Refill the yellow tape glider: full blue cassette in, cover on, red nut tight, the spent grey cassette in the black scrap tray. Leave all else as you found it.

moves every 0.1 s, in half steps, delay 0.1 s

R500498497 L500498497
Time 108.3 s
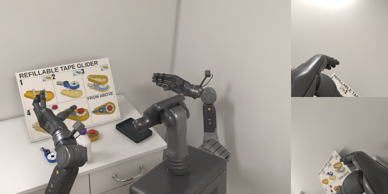C531 R526664560408487463463496593096t515488623i521606624m504606625r487607622l472604602e589743523 L434644480504491600591541500096t515512623i521394624m504394625r487393622l472396602e432731408

R501492496e508494499 L501492496e508500509
R502480494502500501500e524478495 L502480494e526498522
R505464494e534460491 L505464494502500501500e541490528
R505452494e534446491 L505452494e545476526
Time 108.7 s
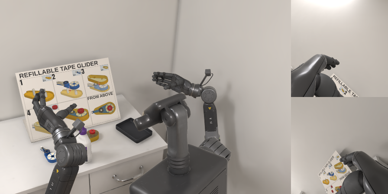C531 R526661560408487463463495593096t515488623i521606624m504606625r487607622l472604602e591741522 L434642480505491600591541499096t515512623i521394624m504394625r487393622l472396602e434730410

R504444495e532438494 L504446495e542466527
R500442497e530436497 L501444496e539460524
R498450499e522444494 L500452497e535462514
R497456498e517450490 L497456498e531464506
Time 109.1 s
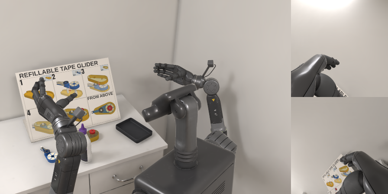C531 R527650559408487462463495593096t515488623i521606624m504606625r487607622l472604602e598729521 L435630479505491599591541500096t515512623i521394624m504394625r487393622l472396602e442723416

R498454496e517448490 L498456496e530462507
R500454497e519448492 L500454497e530460507
R501456498e516450492 L498458499e529464504
R498458499e516450492 L498458499e528462506
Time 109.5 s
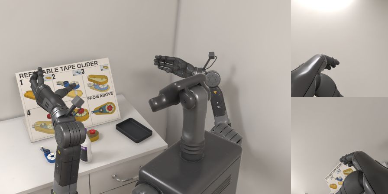C531 R527640559408487463463495593096t515488623i521606624m504606625r487607622l472604602e602715519 L435620479504491599591541500096t515512623i521394624m504394625r487393622l472396602e450713418

R497458498e515450494 L498458499e528462509
R498458499e516450495 L497460498e528462509
R498458499e519448494 L496460499e529462512
R498464499e519452492 L497466500e533466510
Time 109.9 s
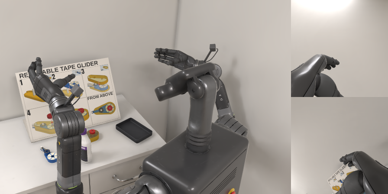C531 R527632560408487462463495593096t515488623i521606624m504606625r487607622l472604602e606705518 L435612480505491599591541500096t515512623i521394624m504394625r487393622l472396602e456705419

R498474499e517460488 L498476499e534474508
R497490498498500499500e513478492 L497492498e528490509
R497498498e507492498 L497498498498500499500e516498509
Re502498501 Le504498508
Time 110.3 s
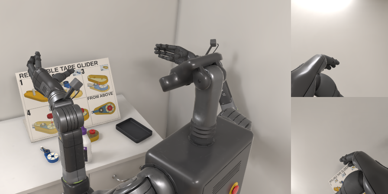C531 R526629560408487463463496593096t515488623i521606624m504606625r487607622l472604602e608699517 L434609480504491599591541500096t515512623i521394624m504394625r487393622l472396602e461702420

hold
L500498497
hold
Li499500500m500507500r500502500
Li497500500m500533494r500520501l501508504
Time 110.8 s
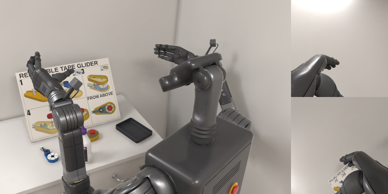C531 R526629560408487463463496593096t515488623i521606624m504606625r487607622l472604602e609699517 L434609480504492600591541499096t515512623i521394624m504394625r487393622l472396602e461702421

Li495500500m501556473r501552487l503537506
Li495500500m502552456r502563458l507561486
Lm502530460r502544447l507556457
Lm501509477r502516459l505528452
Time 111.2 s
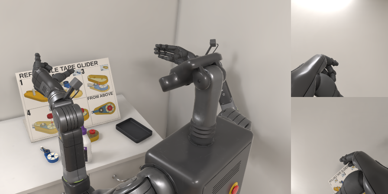C531 R526629560408487463463496593096t515488623i521606624m504606625r487607622l472604602e609699517 L434609480504492600591541499073t515512623i516395624m505452592r489454597l475447601e461702421

Lm501503491r501502485l501504470
Lm500500494r500500498l500499493
Lm500500496r500500498l500500498
Lr500499497l500500498
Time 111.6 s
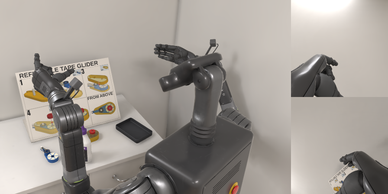C531 R526629560408487463463496593096t515488623i521606624m504606625r487607622l472604602e609699517 L434609480504492600591541499072t515512623i515395624m506457576r490460570l479461562e461702421

Rr500498500 Ll500500498
Ri501500500m501500500r500475500l501490505 Lr500500498
Ri502500500m502500500r501445484l504460505
Rr502440459l507437484
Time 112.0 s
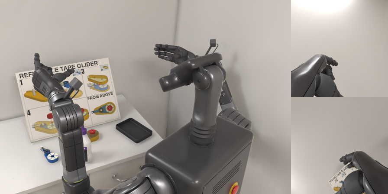C531 R526629560408487463463496593096t515488623i522605624m504606625r487592622l472599605e609699517 L434609480504492600591541499072t515512623i515395624m506457575r490460567l479461560e461702421

Ri502500500r503460446l506447458
Rr501486460l503474456
Rr501498482l501496471
hold
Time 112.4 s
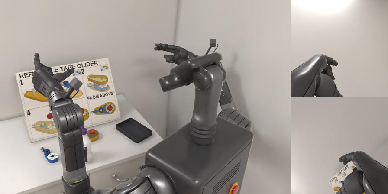C531 R526629560408487463463496593096t515488623i524605624m506606625r490540568l479539564e609699517 L434609480504492600591541499072t515512623i515395624m506457575r490460566l479461560e461702421

hold
Rr500500499l500500498
hold
Rt500501500i500497501m500499500 Lt500499500i500505501
R494504495502498497500t500506501i500490501m500493500 L496504502498504499500t500494502i500512502e486502485
R483512492506498489500t500512501i500485501m500488500 L492514511496508499500t500489501i500517501e468500466
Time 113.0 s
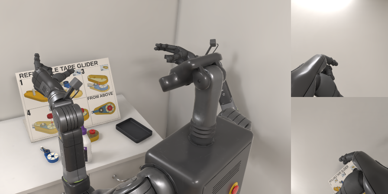C531 R526629560408487463463496593096t515488623i524604625m506606625r490540566l478539560e609699517 L434609480505492600591541499069t515511623i515398624m506457575r490460566l479461560e460702420

R462530484510494477500t500514501i500488500m500488500 L486530522487514500500t500485501i500514501e449498442
R441548476516490465500t500512500i500490500m500488500 L482542534483522500500t500488500i500512500e435492424
R430562473518488459500t500511500i500489500m500488500 L479554542479526502500t500490500i500512500e438486426
R429566472521488456500t500513500i500488500m500488500 L478562546476530502500t500489500i500511500e453484440
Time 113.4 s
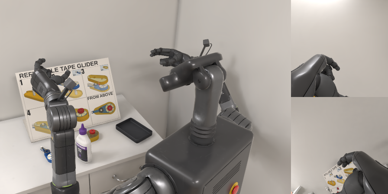C531 R519636557409504458458495591074t515502624i524589626m506593625r490540566l478539560e610696519 L433615485514499599591540487047t515497625i515414626m506457575r490460566l479461560e452701410

R429564472521490456500t500514500i500489500m501488500 L482566547475532504500t500488500i500512500
R502498501500500500500t500512500m501488500 L504492495503498500500t500490500i500505500
Rt500508500i500494500m500495500 L512462474513484500500t500491500i500505500
Rt500502500m500495500 Lt500502500
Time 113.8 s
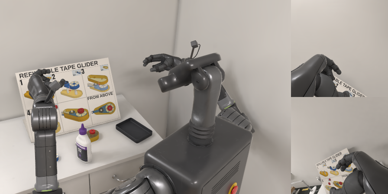C531 R512643555412519455454496589045t515517624i524576626m507578625r490540566l478539560e611692521 L430625492528511596587538471028t515485625i515427626m506457574r490460566l479461560e445700402

Rt500502500m500497500 Lt500499499i500507499m500500498r500500498l500500498
Rt500502499i500497499m500496499r500500499l500501499 Lt500498499m500500497r500500497
Rt500505499i500496499m500496499r500501498l501501498 Lt500494499i500507498m500500497r500500497l500500497
Rt499500500i500499500m500499500r500501500l501500500 Lt500499500i500497500m500500502r500500501l500500501
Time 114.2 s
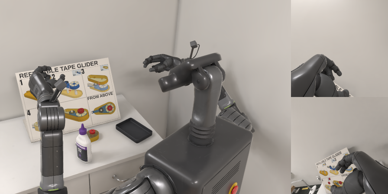C531 R512643555413519455454496588036t515521624i524572625m507572625r490540566l478539560e611692521 L431622490523507597589539476023t515482624i515432625m506457573r490460565l479461558e447700404

Rt500501500r500500501e481516498 Lt500496501
Rt500498501i500502501l500500501e455534496 Lt500492499i500505499m500500501r500500501l500500501
Rm500501500e438542496 Lt501483497i502517496m500500497r500499498l501499498
Ri500501500e431538496 Lt500499500i500499501m500499500r500500501l500500501
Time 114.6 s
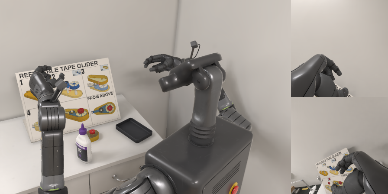C531 R513643555413518455454496589034t515523624i524571625m506571625r490540566l479539559e606695521 L431622490523507597589540476018t515477624i516432625m506457574r490460565l478461559e447700404

Re429534494 Li499492502m500500502
Re446522495 Lm500500502l500500502
Lm500500501
hold
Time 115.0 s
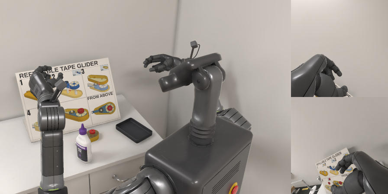C531 R512643555413518455454496589036t515521625i524572625m506572625r490540566l479539559e593702520 L431622490523507597589539476016t515475624i515431625m506457574r490460566l478461560e447700404

Lt500501500
hold
hold
R477508490505498494500 L496508505497504500500
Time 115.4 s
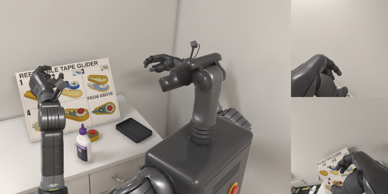C531 R513643555413519455454496589036t515521625i524572625m506572625r490540566l479539559e592702520 L431622490523507597589540476018t515477624i515430626m506456574r490460566l479461560e447700404

R450522483508496486500 L495520514492510501500
R415538474514494475500e474482521 L488540526485518504500
R392552467519490464500e460474527 L485554536479526504500
R379562462524488458500e444468531 L484564541477530508500
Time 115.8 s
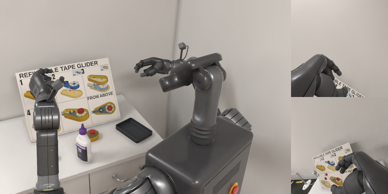C531 R497652550420537453449496586036t515521625i524572625m506572625r490540566l479539559e587698524 L430630495534517592584538462018t515477624i515430626m506456574r490460566l479461560e443698400

R377568460525488456500e431466528 L487566540476530509500
R389570462527490458500e426470522 L491570538477530510500
R400566463528490459500e424470515 L495570536479530512500
R410568463531488458500e423472510 L500572533479530514500
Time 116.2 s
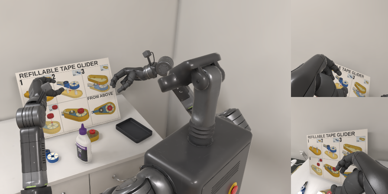C531 R474668543440567457441498580036t515521625i524572625m506572625r490540566l479539559e573692529 L428645504552535578570535438018t515477624i515430626m506456574r490460566l479461560e438693397

R419570464531488458500e425472504 L503572530480530517500
R431570466532488461500e428476499 L507574528481530518500
R441568468533488462500e435480494 L511576528481532518500
R453572470533488462500 L516580525483530520500
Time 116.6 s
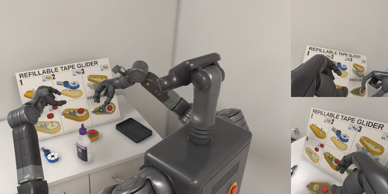C531 R461682537463587469434499575036t515521625i524572625m506572625r490540566l479539559e561688529 L429660509561549562553533422018t515477624i515430626m506456574r490460566l479461560e437690399

R463572470535488464500 L519580522484530521500
R473570472534488465500 L521582518486530522500
R481562476531490468500 L525582516488530523500
R490548480525492476500 L529584514489530524500
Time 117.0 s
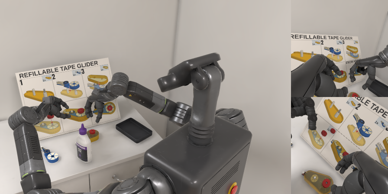C531 R455698533489599489427500568036t515521625i524572625m506572625r490540566l479539559e550685527 L433678513564564542529530409018t515477624i515430626m506456574r490460566l479461560e439688406

R496532485518494483500 L532584511492530524500
R500516493 L534586508494530525500
L535582506495528524500
L529564504496522519500
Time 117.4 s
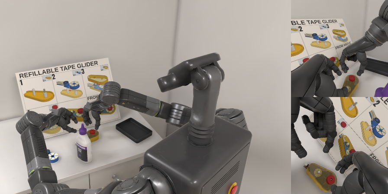C531 R454704531500600500425500566036t515521625i524572625m506572625r490540566l479539559e546684525 L440699515558578522501527404018t515477624i515430626m506456574r490460566l479461560e443688413

L519542502498514513500
L510520497
hold
hold
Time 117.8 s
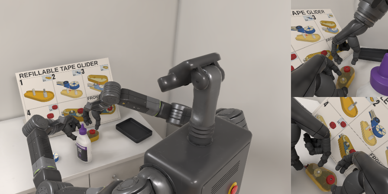C531 R454704531500600499425500566036t515521625i524572625m506572625r490540566l479539559e546684525 L442706515555582518493526404018t515477624i515430626m506456574r490460566l479461560e444689415

L501496498
hold
hold
L501496498
R502496497 L502494497
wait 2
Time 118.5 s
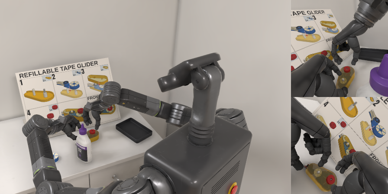C531 R454704531500600499425500566036t515521625i524572625m506572625r490540566l479539559e546684525 L442705515555582518493526404018t515477624i515430626m506456574r490460566l479461560e444689415

hold
R501508498503500500500 L501508498
R500518497 L500520497502502501500
R498528496 L498530496
R498530496 L498534496
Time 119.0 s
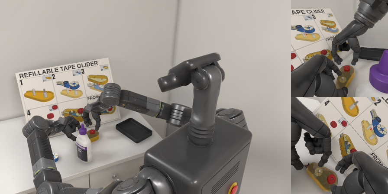C531 R454706531500600501425500566036t515521625i524572625m506572625r490540566l479539559e547685525 L442708515554582518492526404018t515477624i515430626m506456574r490460566l479461560e445690415

R500524497 L501526496
R501514498 L501514496
L501504498
hold
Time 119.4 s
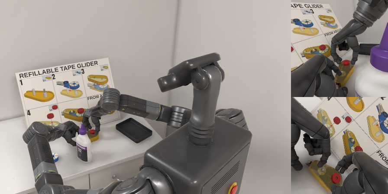C531 R454711530500600500425500566036t515521625i524572625m506572625r490540566l479539559e547686524 L442713514555582518492526404018t515477624i515430626m506456574r490460566l479461560e446692414

hold
R501498498
hold
L501502498
L501506498
L501508498
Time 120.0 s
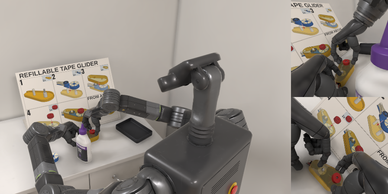C531 R454711530500600501425500566036t515521625i524572625m506572625r490540566l479539559e547687524 L442714514554582518492526404018t515477624i515430625m506456574r490460566l479461560e446692414

L502510497
hold
Li499499500
L501510498
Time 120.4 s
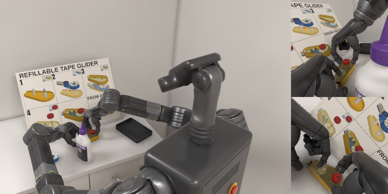C531 R454711530500600501425500566036t515521625i524572625m506572625r490540566l479539559e547687524 L442714514555582519492527404019t515477624i515429625m506456574r490460566l479461560e446692414

hold
Li499500500
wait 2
L502510497i499501500
Rt500503500i500498500m500499500
R502498501t500506500i500495500m500495500
R500500503i500495500 Li499502500
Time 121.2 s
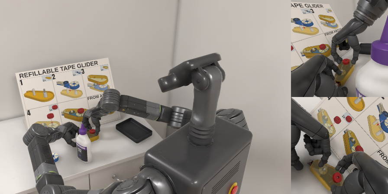C531 R454711530500600501425500566034t515523625i524571625m506571625r490540566l479539559e547687524 L442714515555582519492528404019t515477624i515428625m506456574r490460566l479461560e446692415

R500500503t500505500i500495500m500495500
Rt500505500i500494500m500495500 Li499503500
Rt500505500i500495500m500495500 L501512496
Rt500500499i500494500m500495500
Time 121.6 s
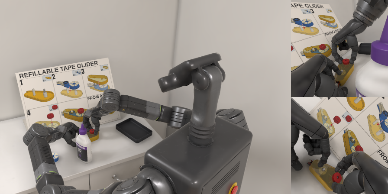C531 R454712531500600500425500566023t515527625i524565626m506566625r490540566l479539559e547687524 L442714515555582519492528404019t515477624i515428626m506456574r490460566l479461560e446692415

Rt500503499i500498499m500499500
Rt501510497i499495498m500497498r500500499l500500499 L502512497i499504499
R501498498500498500500t501518495i498493497m499495497r500500497l500500497
R503498500500474500500t502524493i498489497m499491496l501500497
R502498501500444500500r500500497 Li500504499
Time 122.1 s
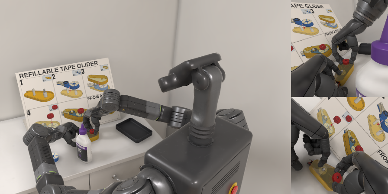C531 R454712531500600501423500564019t515530624i524563625m506563625r490540564l479539558e549686525 L442714515555581519492528404019t515477624i515429625m506456574r490460566l479461560e446692415

R502498501500426500500i498488496r500500497l501501498
R500498500500424500500t501517494i498489496m500492497r500500498l500500498e519488514 Li500505499
R500498500500444500500t500507498i499495499m500497499r499500500l500500499
R501498498499472502500t500499500i500501500m500501500r500500502l500499501
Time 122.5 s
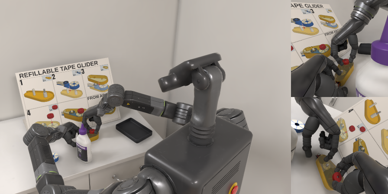C531 R454712531500600501403500525018t516531624i524564626m506563625r490540561l479540555e553684528 L442714515555581519493528404019t515477624i515429625m506456574r490460566l479461560e446692415

hold
R500498497498504499500t499499500i500502500m500502500
R500498497498538499500t499498500i500502500m500502500 Li500505500
R500498497498580499500t499496500i500505500m500505500
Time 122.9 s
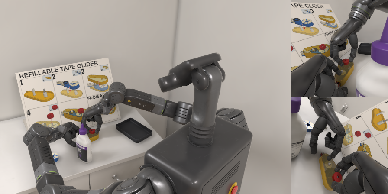C531 R454712531500600500402500517022t516528625i524566626m506565625r490540563l479539556e553684528 L442714515555582519493528404019t515477624i515429625m506456574r490460566l479461560e446692415

R500500497500606500500t499492499i500506499m500507500r500500501l500500502e459516474
R500498497501614498500t500494500r500500502e441494476
R498498496501616498500i500504500e431456486
R498498499501618498500m501501500r500500502l500500502e421428488
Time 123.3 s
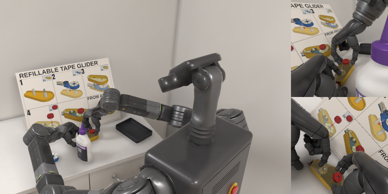C531 R454712530500600498439501579035t515522624i524572625m506572625r490540564l479539558e542682524 L442714515555582519493528404019t515477624i515429626m506456574r490460566l479461560e446692415

R500498500501618498500i500500501e411418478
R502498501501616498500t500502500e409422464
R503498502501584498500t500506500i500495500m500496501e434442468 Li499506499
R502498501501540498500i500494500
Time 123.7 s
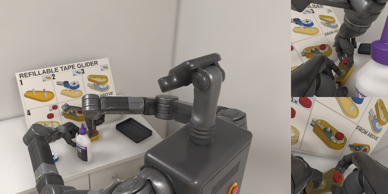C531 R453712530499600499516501599035t515522624i524571626m507572625r490540566l479539560e526667519 L442714515555581520493528404019t515477624i515429626m506456574r490460566l479461560e446692415

Rt500505500i500494500m500496500
R503498500t500504500i500494500m500494500
Rt500504500i500494500m500494500
Rt499500500i499494500m500495500
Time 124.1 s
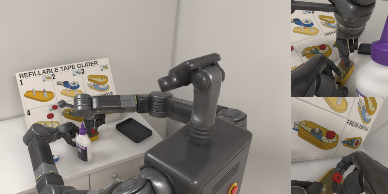C531 R453712531500600499525501597023t516527625i524564626m506566625r490540566l479539560e525666518 L442714515555581519492528404019t515477624i515430625m506456574r490460566l479461560e446692415

Ri499499500m500494500
Rt500504499i499497499m500498499
Rt501514497i499494498m500496498r500501498l500500499e499492502
R498498499502468501500t502521494i499490497m499493496r500500497l501500497e522470527
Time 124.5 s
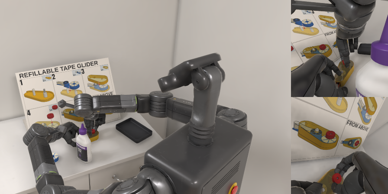C531 R453712531500600499525501597020t515527625i524562626m507562625r490540566l478539560e525666519 L442714515555581519492528404018t515477624i515430625m506456574r490460566l479461560e446692415

R500498500500422500500t501518495i499491497m499494497e558454556
R504498501500392500500i499490497m499492497r500500497l501501497
R506498499498384499500t501518495i498489497m500492497r500500497l501501497
R503498500498384499500t501521493i498488496m500491496 Li500504500
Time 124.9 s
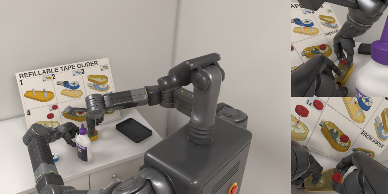C531 R453712531500600500470500595018t516529624i525562626m506562625r491540562l479539556e535659527 L442714515555581519492528404018t515477624i515431625m506456574r490460566l479461560e446692415

R503498500499382502500t500522493i497487496m500491496r499500497l500500498
R503498500499390502500l500500498
R501500498499400502500r500501497l500500498e547478520
R500500500499416502500t500515495i499491497m500493497e526462512 Li500503499
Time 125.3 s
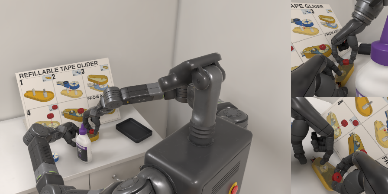C531 R453712530501600500407501537017t516530625i524562626m506562625r490540559l479540553e553656537 L442714515555581520493528404018t515477624i515431626m506456574r490460566l479461560e446692415

R502498501499448502500t500505499i500497499m500498499r500500501l500500501 L501512496i500502499
R502498501500478500500t500499500i500501500m500501500
R500498500500496503500t500499500i500501500m500501500 Li499502500
R500498500500510503500t500498500i500502500m500502500 Li499501500
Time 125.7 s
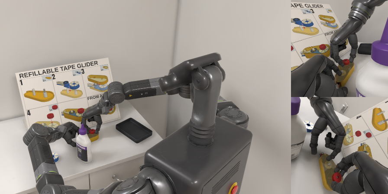C531 R453711531500600500401500514021t517528625i524564626m506563625r490540560l478540554e555653537 L442714515555581519492528404018t515477624i516431625m506456574r490460566l479461560e446692415

R501500498500540500500t500498500i500502500m500502500
R501498498500568500500t499494500i500508500m500506500r500500501l501500501
R498498499500588500500t499494500i499510499m500507500r500500502l501499502
R498498499500604500500t499496500i499509499l500499504 Li499501500
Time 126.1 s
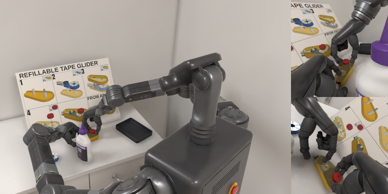C531 R454712531500600500411500546029t517524625i524568626m506567625r490540560l479540555e553652537 L442714515555582519492528404018t515477624i515430625m506456574r490460566l479461560e446692415

R498498499500614500500t499498500r500500502
R498498499501616498500t499500500i500499500r500500502l500500503
R500498497501616498500m500501500r500500502
R498498496501616498500i500497500r500500502e405520434
